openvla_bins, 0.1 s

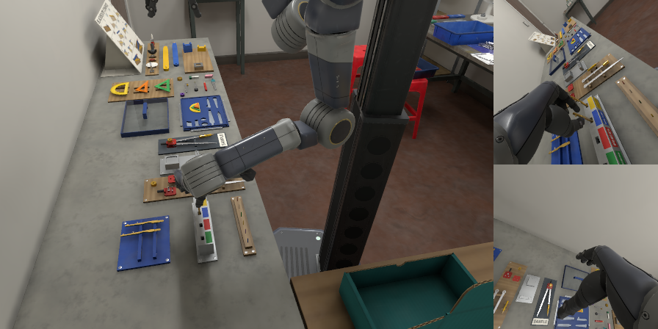R -182 -381 854, 0 78 62, -100 -4 5, 96, tips 15 -12 123, 21 106 124, 4 106 125, -13 107 122, -28 104 102. L -124 86 862, -14 71 69, 25 70 -67, 4, tips 15 -33 124, 16 -60 126, 6 -44 72, -10 -41 64, -21 -40 58. Base. Camera 700, 0 -78 -62

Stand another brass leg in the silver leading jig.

128 128 128 128 128 128 255 128 128 128 128 128 128 128 128 128 128 128 128 128 128 128 128 128 128 128 128 128 10 128 128 128 128 128 128 128 128 129 128 128 129 128 128 128 128 128 128
